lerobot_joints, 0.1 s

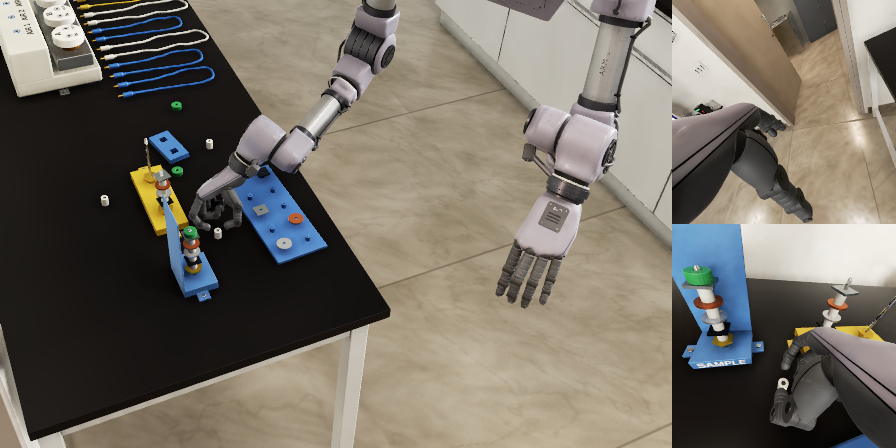R joints 0 4 75 -19 -41 82, 489 -341 23, 32 30 -90, 50 -86 -11, 15, tips 16 26 108, 23 67 110, 5 43 74, -11 40 66, -27 38 60. L joints 13 7 122 7 -98 4, 494 296 315, 0 0 -100, -100 0 0, 96, tips 15 12 123, 26 -105 124, 5 -106 125, -16 -106 122, -40 -102 103. Torso joints 613. Base. Camera 1436 496 1285, -62 -36 -70, -55 83 5
{"right_j1.pos": -0.3, "right_j2.pos": 4.4, "right_j3.pos": 74.5, "right_j4.pos": -19.3, "right_j5.pos": -41.1, "right_j6.pos": 81.6, "right_grip.pos": 15, "right_thumb_x.pos": 15.5, "right_thumb_y.pos": 25.8, "right_thumb_z.pos": 108.4, "right_index_x.pos": 22.7, "right_index_y.pos": 67.4, "right_index_z.pos": 109.7, "right_middle_x.pos": 5.0, "right_middle_y.pos": 43.5, "right_middle_z.pos": 73.8, "right_ring_x.pos": -11.3, "right_ring_y.pos": 39.9, "right_ring_z.pos": 66.0, "right_little_x.pos": -27.0, "right_little_y.pos": 37.6, "right_little_z.pos": 59.9, "left_j1.pos": 13.2, "left_j2.pos": 7.2, "left_j3.pos": 122.2, "left_j4.pos": 6.7, "left_j5.pos": -98.2, "left_j6.pos": 3.9, "left_grip.pos": 100, "left_thumb_x.pos": 15.0, "left_thumb_y.pos": 12.0, "left_thumb_z.pos": 123.1, "left_index_x.pos": 25.9, "left_index_y.pos": -105.4, "left_index_z.pos": 124.4, "left_middle_x.pos": 5.0, "left_middle_y.pos": -106.2, "left_middle_z.pos": 125.3, "left_ring_x.pos": -16.1, "left_ring_y.pos": -106.3, "left_ring_z.pos": 121.7, "left_little_x.pos": -39.7, "left_little_y.pos": -102.0, "left_little_z.pos": 103.2, "t1.pos": 613.0, "forward.pos": 0.0, "left.pos": 0.0, "turn_left.pos": 0.0}

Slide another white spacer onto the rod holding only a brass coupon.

{"right_j1.pos": 0.5, "right_j2.pos": 4.3, "right_j3.pos": 70.6, "right_j4.pos": -20.6, "right_j5.pos": -38.2, "right_j6.pos": 83.2, "right_grip.pos": 11, "right_thumb_x.pos": 15.5, "right_thumb_y.pos": 29.8, "right_thumb_z.pos": 108.4, "right_index_x.pos": 22.7, "right_index_y.pos": 63.9, "right_index_z.pos": 109.7, "right_middle_x.pos": 5.0, "right_middle_y.pos": 43.5, "right_middle_z.pos": 73.8, "right_ring_x.pos": -11.3, "right_ring_y.pos": 39.9, "right_ring_z.pos": 66.7, "right_little_x.pos": -27.1, "right_little_y.pos": 36.8, "right_little_z.pos": 59.5, "left_j1.pos": 13.2, "left_j2.pos": 7.2, "left_j3.pos": 122.2, "left_j4.pos": 6.7, "left_j5.pos": -98.2, "left_j6.pos": 3.9, "left_grip.pos": 100, "left_thumb_x.pos": 15.0, "left_thumb_y.pos": 11.9, "left_thumb_z.pos": 123.1, "left_index_x.pos": 25.9, "left_index_y.pos": -105.4, "left_index_z.pos": 124.4, "left_middle_x.pos": 5.0, "left_middle_y.pos": -106.2, "left_middle_z.pos": 125.3, "left_ring_x.pos": -16.1, "left_ring_y.pos": -106.3, "left_ring_z.pos": 121.7, "left_little_x.pos": -39.7, "left_little_y.pos": -102.0, "left_little_z.pos": 103.2, "t1.pos": 613.0, "forward.pos": 0.1, "left.pos": 0.2, "turn_left.pos": 0.0}
